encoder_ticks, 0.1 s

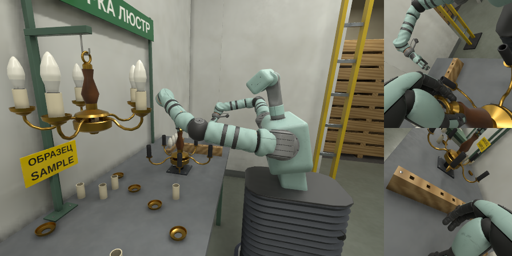R joints 75 111 -72 97 161 -70 -50, 462 -440 121, 0 0 -100, 50 87 0, 46, tips 13 10 105, 20 68 105, 5 68 106. L joints 106 31 -49 53 154 -120 -22, 572 2 239, 0 0 -100, 43 90 0, 21, tips 17 -23 104, 20 -57 106, 5 -57 105. Torso joints 154. Base. Camera 246 971 498, 25 -94 -24, -96 -26 2
2898,3306,1226,3154,3883,1257,1479,46,13,10,105,20,68,105,5,68,106,3249,2397,1491,2655,3804,682,1802,21,17,-23,104,20,-57,106,5,-57,105,154,0,0,2048

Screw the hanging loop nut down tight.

2898,3305,1226,3153,3884,1257,1478,46,12,9,105,20,68,105,5,69,106,3252,2394,1488,2651,3804,679,1806,29,16,-18,104,20,-62,106,5,-62,105,154,0,0,2048
